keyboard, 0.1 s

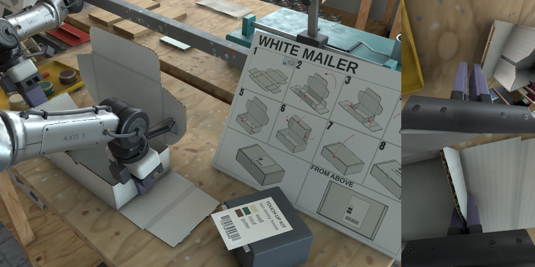R -119 584 577, 11 99 13, 77 0 -64, 3. L -394 544 809, 41 89 -21, 68 -45 -58, 8. Base. Camera 604, 0 62 79, 100 0 0

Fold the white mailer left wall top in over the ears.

R> x3 L> d5 r11 s8 i1 j1 z20
